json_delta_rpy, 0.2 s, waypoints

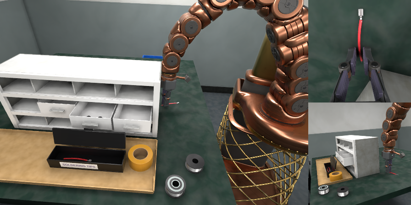R 132 -494 15, 3 -3 -100, 79 61 0, 12. Camera 829 -312 510, -78 -27 -57, -34 94 3

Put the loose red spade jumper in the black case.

{"arm": {"position": {"x": 1.1, "y": 0.4, "z": -5.1}, "rotation": {"roll": -0.5, "pitch": -0.2, "yaw": 0.0}, "grip": 0.07}}
